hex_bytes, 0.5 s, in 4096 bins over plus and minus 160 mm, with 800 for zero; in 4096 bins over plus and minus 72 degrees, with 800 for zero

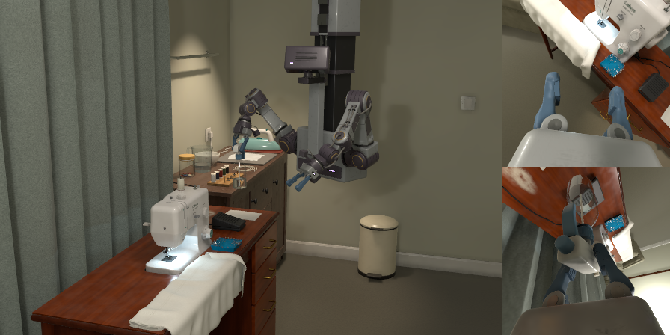R -55 487 2496, -22 91 -36, 84 0 -54, 21. L 159 548 2107, -74 61 -28, -33 3 94, 72. Base. Camera 776, 0 22 97, 100 0 0

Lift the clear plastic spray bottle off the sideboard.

800800800800800800FFF8008008008008008000008007F67FF
